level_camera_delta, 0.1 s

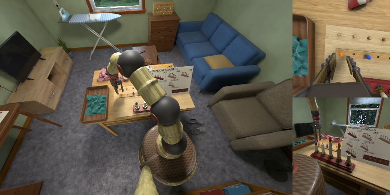R -263 813 567, 0 100 0, 96 0 29, 38. Camera 925, 0 86 52, 100 0 0

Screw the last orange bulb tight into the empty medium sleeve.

R500510500
